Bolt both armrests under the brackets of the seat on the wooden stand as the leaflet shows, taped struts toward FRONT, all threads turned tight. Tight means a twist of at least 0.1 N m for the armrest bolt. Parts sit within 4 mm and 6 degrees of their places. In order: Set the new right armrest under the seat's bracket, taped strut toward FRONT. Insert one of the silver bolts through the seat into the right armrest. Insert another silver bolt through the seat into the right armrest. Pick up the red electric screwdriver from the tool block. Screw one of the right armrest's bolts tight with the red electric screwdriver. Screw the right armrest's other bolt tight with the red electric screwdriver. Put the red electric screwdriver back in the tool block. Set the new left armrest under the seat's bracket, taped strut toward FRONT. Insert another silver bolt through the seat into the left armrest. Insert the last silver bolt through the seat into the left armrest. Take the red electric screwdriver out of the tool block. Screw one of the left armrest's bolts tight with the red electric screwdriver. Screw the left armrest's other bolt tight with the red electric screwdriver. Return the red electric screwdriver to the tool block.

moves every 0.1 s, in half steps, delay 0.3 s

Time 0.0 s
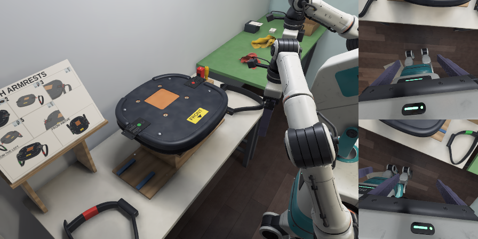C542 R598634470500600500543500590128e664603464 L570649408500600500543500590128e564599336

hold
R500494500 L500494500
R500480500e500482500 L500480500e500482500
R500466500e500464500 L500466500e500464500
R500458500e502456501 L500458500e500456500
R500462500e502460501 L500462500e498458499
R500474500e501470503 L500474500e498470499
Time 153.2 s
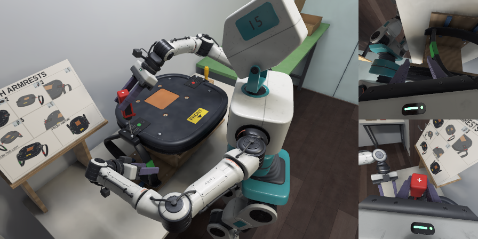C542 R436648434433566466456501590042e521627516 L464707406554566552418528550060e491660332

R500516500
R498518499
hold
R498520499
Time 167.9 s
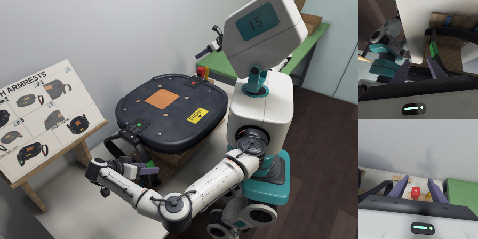C542 R526687612438566543558500582068e634667558 L464707406554566552418528550060e491660332

done
